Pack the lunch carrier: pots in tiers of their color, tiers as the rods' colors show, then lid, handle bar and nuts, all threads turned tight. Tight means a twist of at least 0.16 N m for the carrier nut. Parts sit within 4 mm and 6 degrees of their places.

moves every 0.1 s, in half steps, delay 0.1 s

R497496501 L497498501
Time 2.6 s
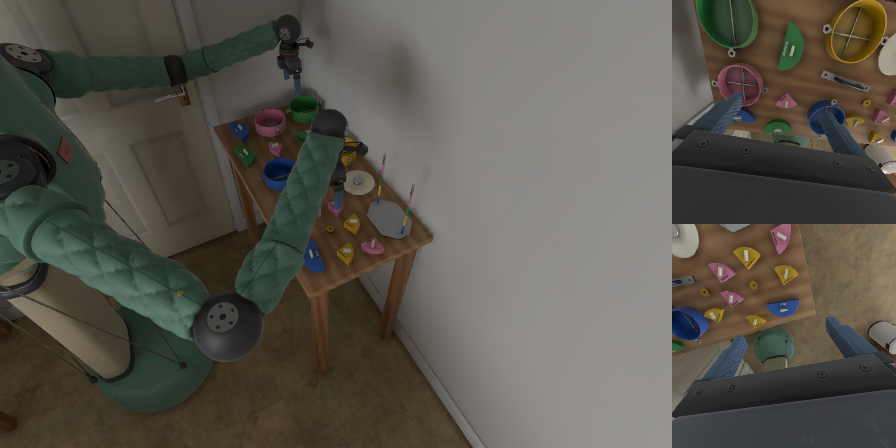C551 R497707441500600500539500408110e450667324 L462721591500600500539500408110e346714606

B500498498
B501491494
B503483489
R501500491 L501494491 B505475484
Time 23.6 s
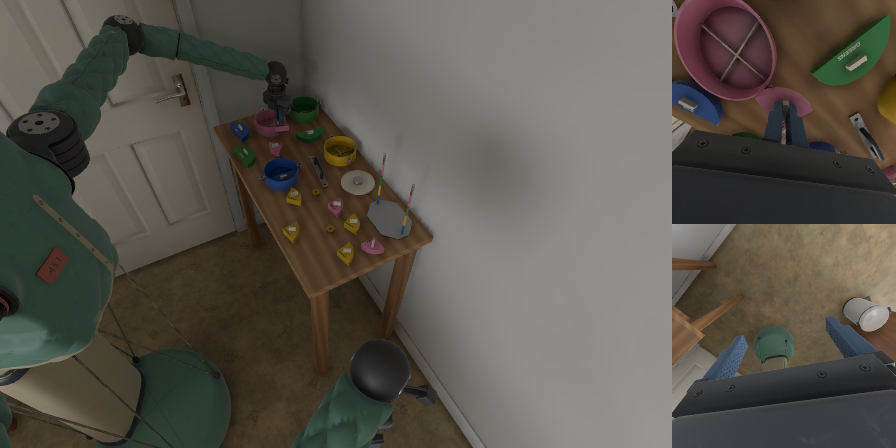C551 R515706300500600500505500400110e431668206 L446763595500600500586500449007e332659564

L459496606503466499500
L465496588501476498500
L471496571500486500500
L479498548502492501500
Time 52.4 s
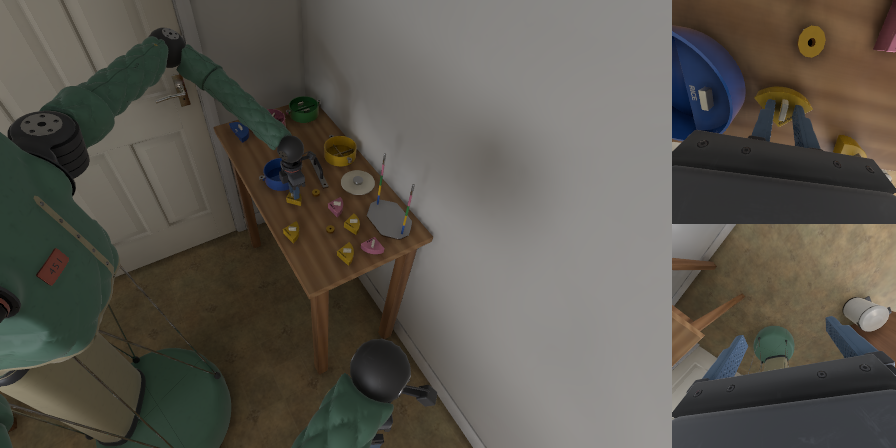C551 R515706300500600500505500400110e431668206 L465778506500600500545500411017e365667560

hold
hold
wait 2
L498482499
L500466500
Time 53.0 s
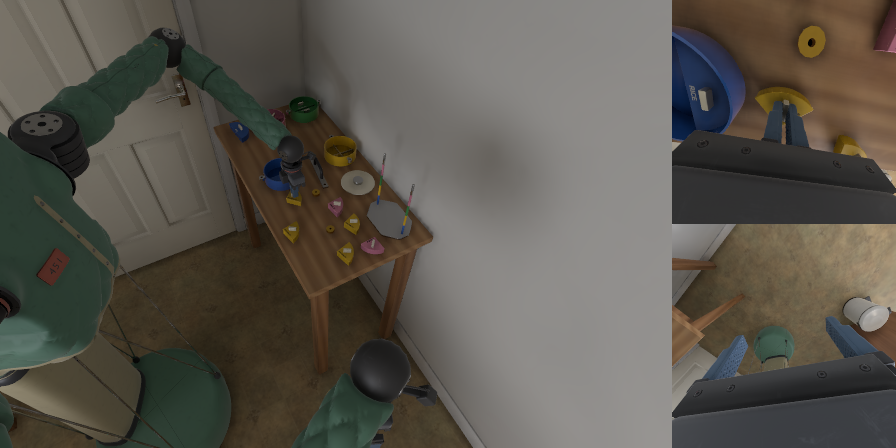C551 R515707300500600500505500400110e431668206 L465778506500600500545500411007e365667560

L507444508501504498500
L517430522500510500500
L540440546500520500500
L563458571502528501500
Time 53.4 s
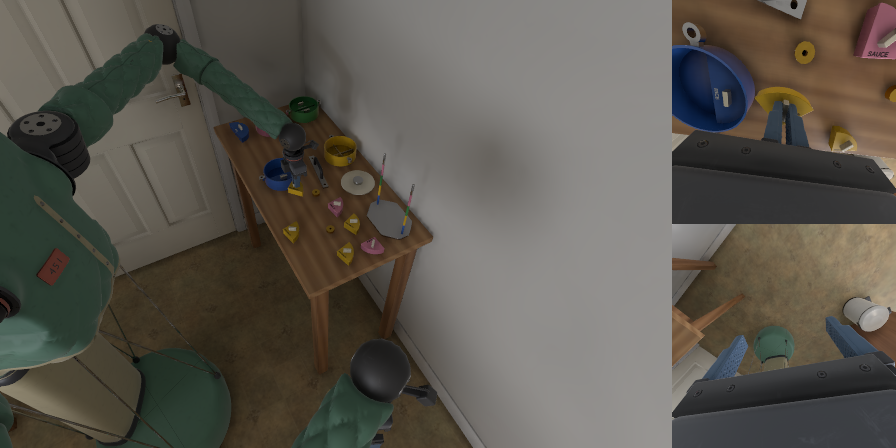C551 R515706300500600500505500400110e431668206 L469766510500600500540500408007e362665561

L575478583502534501500e550494490
L579490587500536500500
L578494589501536498500
L573496586501534498500
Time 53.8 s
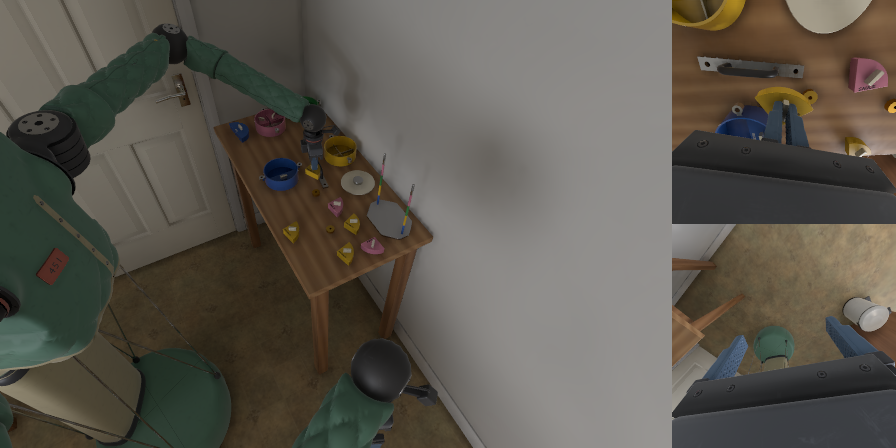C551 R516707300500600500505500400110e432668206 L485763528499600499515500401007e369663560

L574494584501534498500
L576494588503536499500
L577496586503536499500e588510468
L575496583503534499500
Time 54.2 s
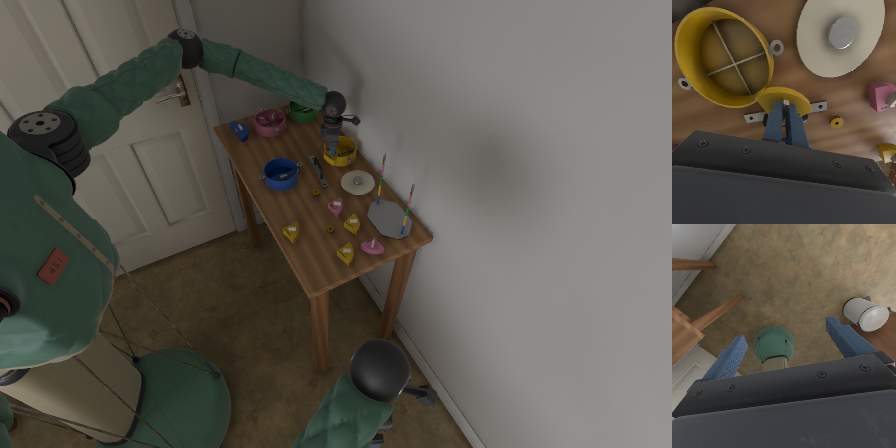C551 R515706300500600500505500400110e431668206 L502763548500600500488500401007e380665556

L565496572501528498500
L549500559501520498500
L533498540503512499500
L516500523
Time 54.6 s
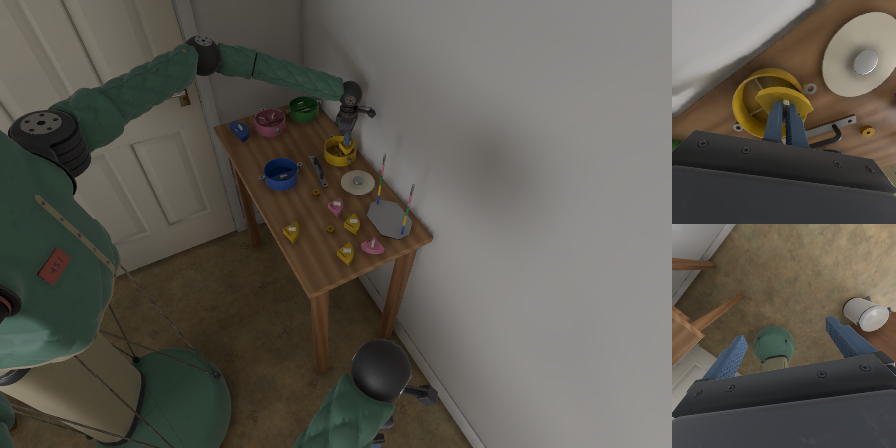C551 R516707300500600500505500400110e431668206 L516763563500600499470499405007e394667550

hold
L499496502501500498500
hold
hold
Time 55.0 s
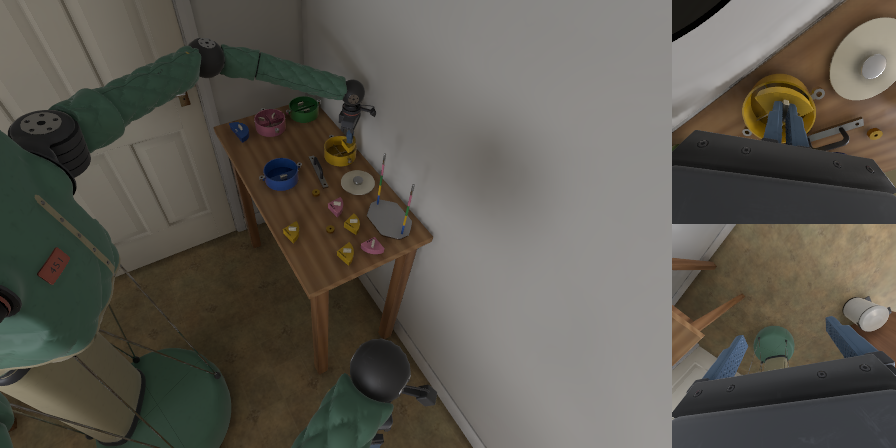C551 R515706300500600500505500400110e431668206 L518764565500600500469500405007e397668549

L498504496
L498510496
L498516496
L498522496
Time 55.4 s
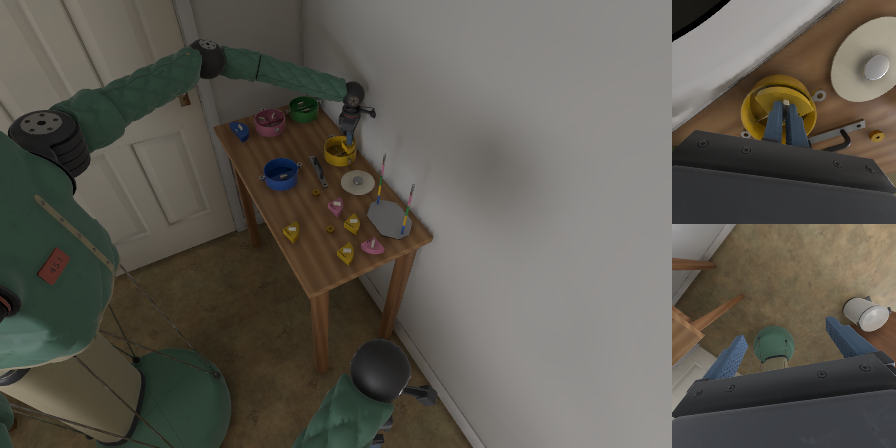C551 R515707300500600500505500400110e431668206 L518766565500600500469500405007e397669549

L498526496
L499530497e535516479
L498530499e535518479
L498526499500500500500
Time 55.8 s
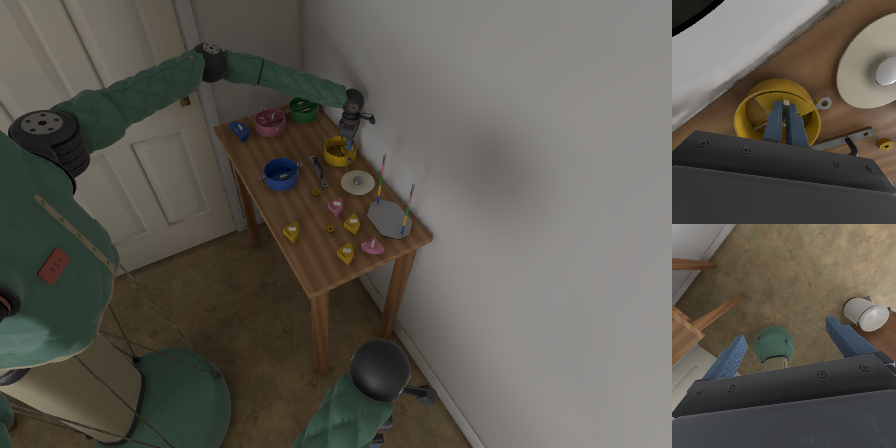C551 R515706300500600500505500400110e431668206 L518773564500600500469500405007e399671547

L497520498
L498510496
L497502498
hold
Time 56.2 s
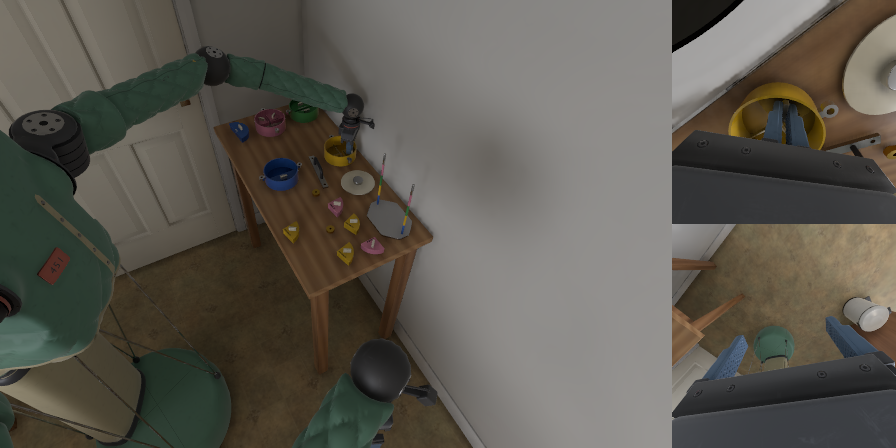C551 R515707300500600500505500400110e431668206 L518777565500600500469500405007e400673546

hold
hold
L498498496500500500519
hold
hold
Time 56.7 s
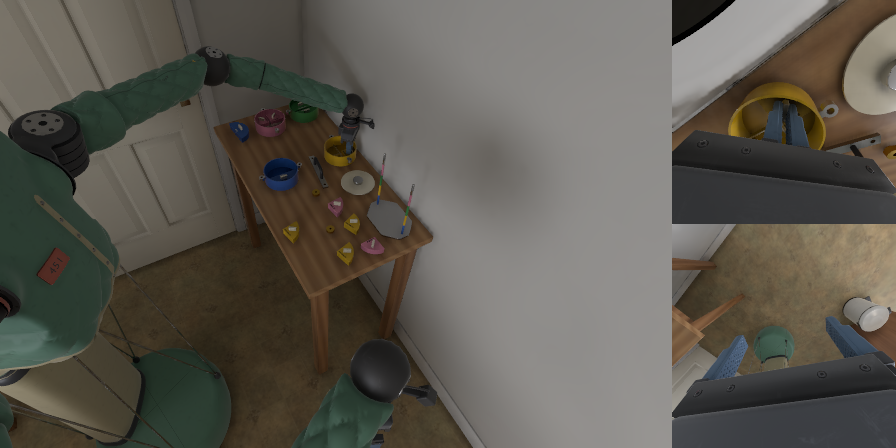C551 R515707300500600500505500400110e431668206 L518778565500600500469500405007e400674546

hold
L498494499
L498484499
L496470495
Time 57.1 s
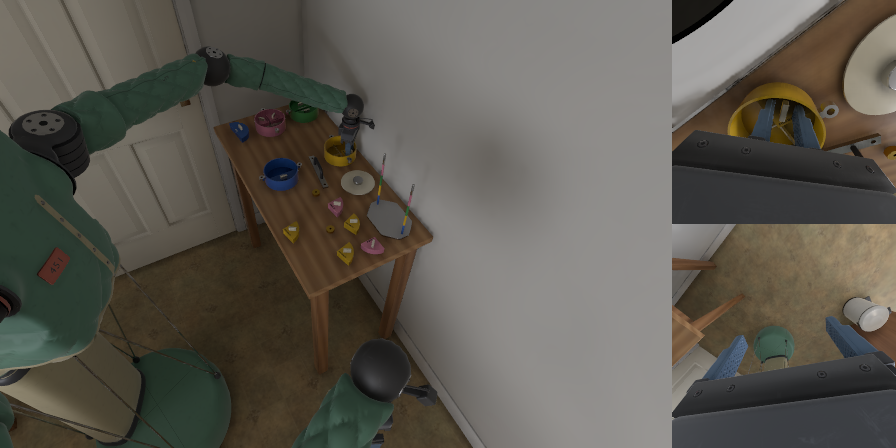C551 R515707300500600500505500400110e431668206 L518778565500600500469500405026e400674546

L494458483
L491454467
L487466439500496500500
L482482411500494500500e500492500
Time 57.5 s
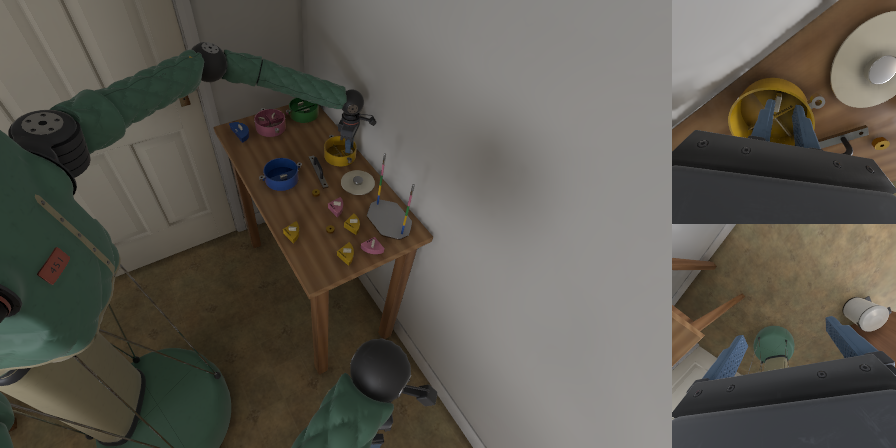C551 R515707300500600500505500400110e431668206 L517771561500600500469500405026e397671548

L479492396500494500500e508494498
L480494391500492500500e512498495
L478498386499492502500e518502492
L477498388499492502500e519502490
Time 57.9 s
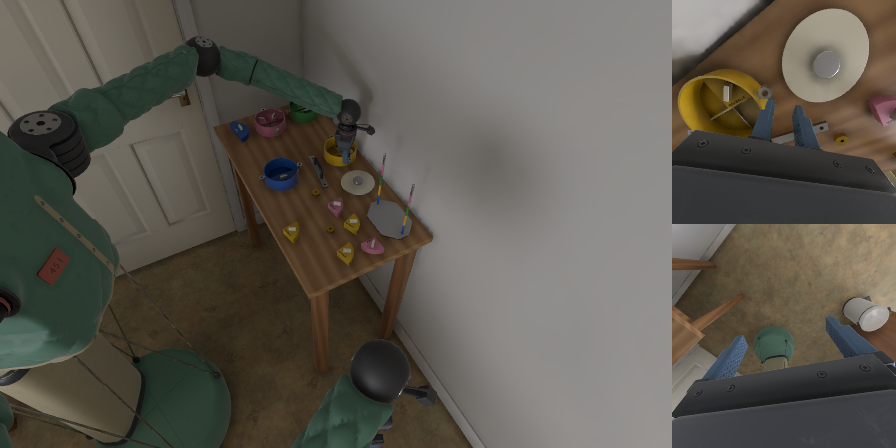C551 R515707300500600500505500400110e431668206 L513769540500600500474501404026e394668550

L479496393500492500500e520506489
L478496390498492499500e523506488
L478496390498494499500e532506484
L481496397500494500500
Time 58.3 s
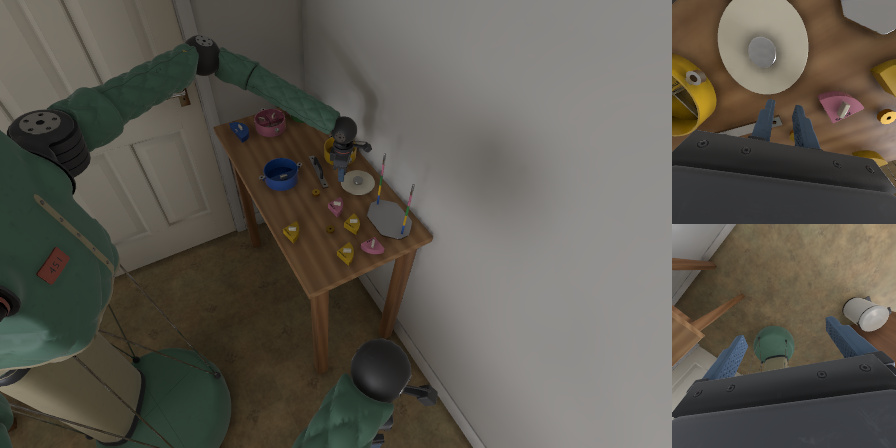C551 R515706300500600500505500400110e431667206 L509769516500600500480500402026e394667550

L485500410499494502500
L484506431499496502500
L489508455
L493508475
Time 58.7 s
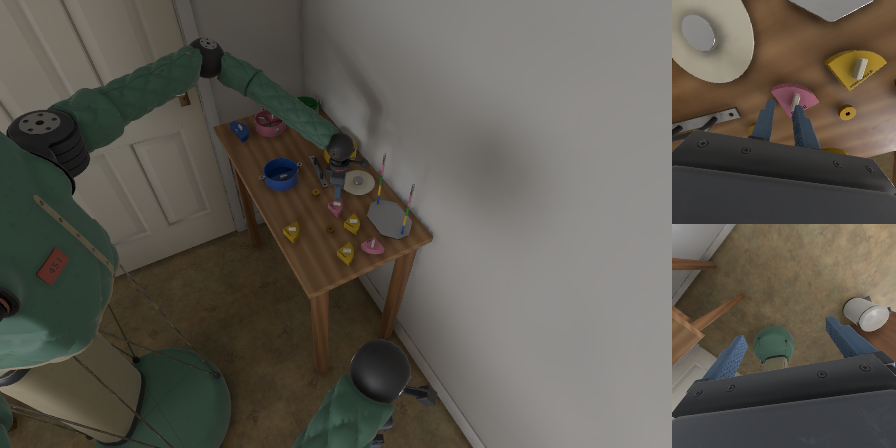C551 R515707300500600500505500400110e431667206 L505770497500600500484500401026e398668548

L496504491
hold
hold
hold
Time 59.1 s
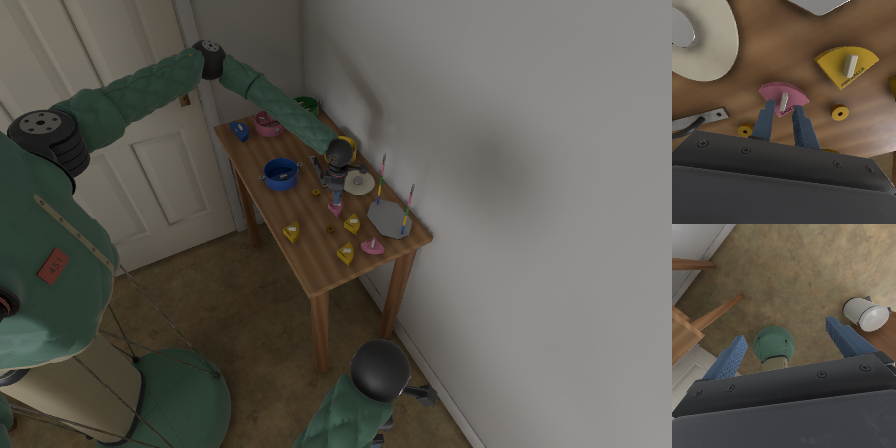C551 R515707300500600500505500400110e431667206 L505772494500600500484500401026e399669547

L497504498
L497512498
L498520499499498497500
L500524500e524510486
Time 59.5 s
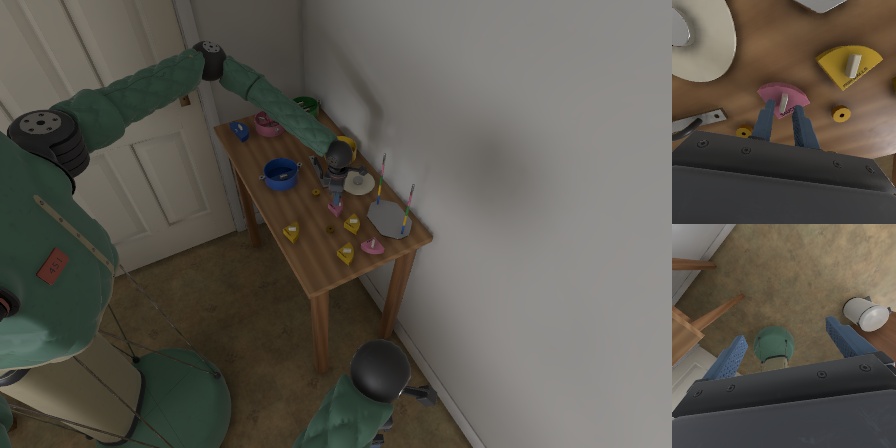C551 R515707300500600500505500400110e431667206 L505774494500600500484500401026e399670547

L497520501500500500500
L498510499
L498502499
hold
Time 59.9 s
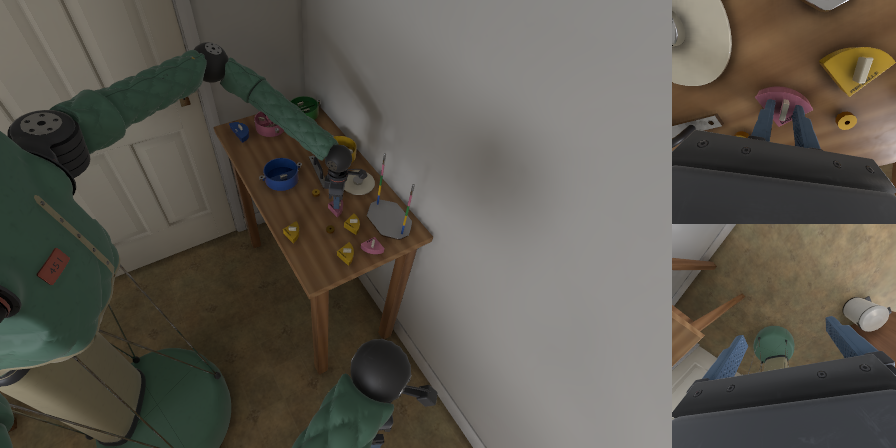C551 R515707300500600500505500400110e431668206 L505778494500600500484500401026e400671547

L497496498500500500474
hold
hold
hold
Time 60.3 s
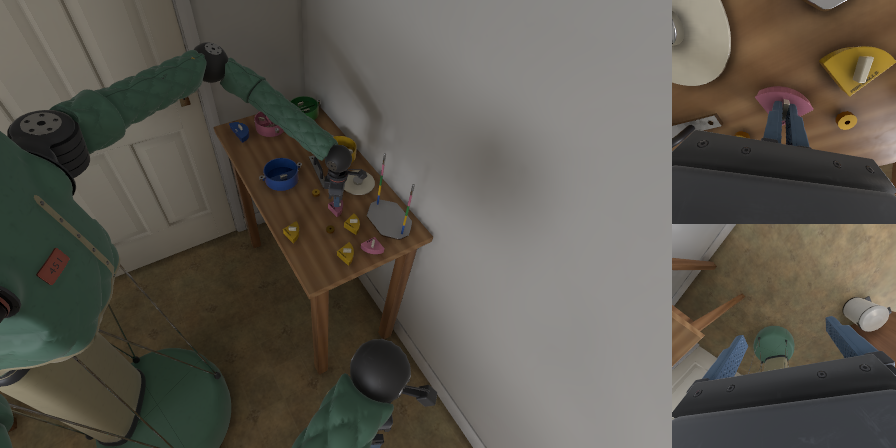C551 R515706300500600500505500400110e431668206 L504778494500600499484500401007e400671547

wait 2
L498484499
L497466501
L491444511
L481430528502500501500
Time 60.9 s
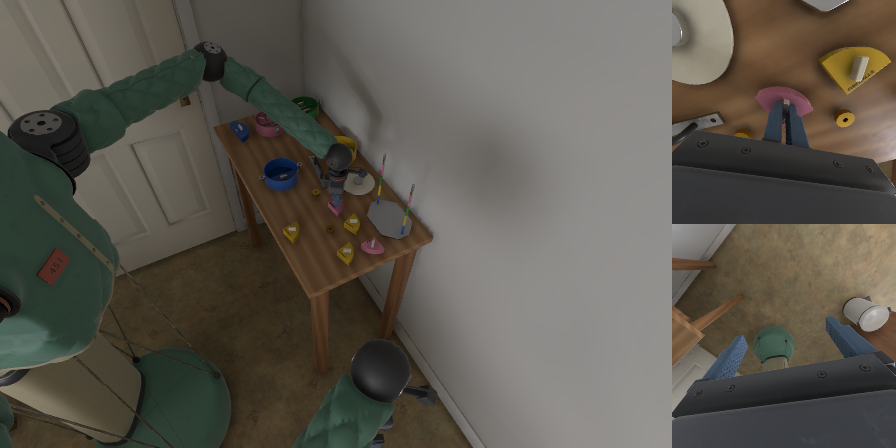C551 R515707300500600500505500400110e431668206 L505775494500600500484500401007e399670547

L464438558502502501500
L451456585e446482526
L443480599500504500500e436488527
L442492605500504500500e435492525
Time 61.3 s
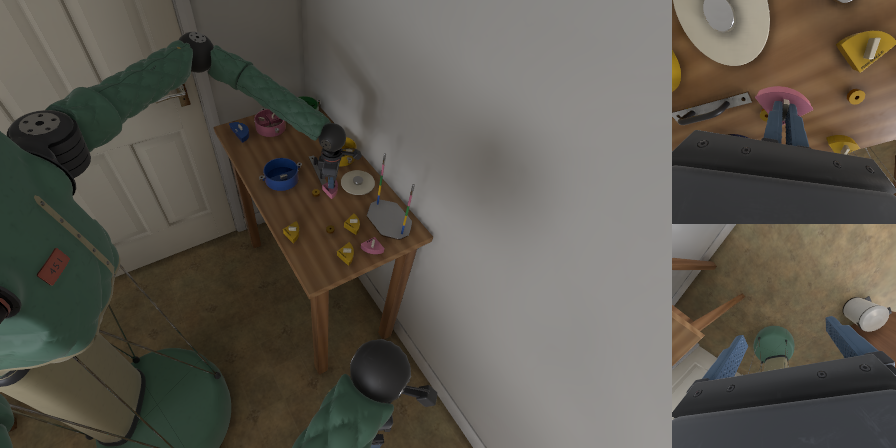C551 R515707300500600500505500400110e431668206 L498764506500600500483500401007e387665553

L443498603500504500500
L442496605500504500500
L441496602502504501500
L442496600502504501500
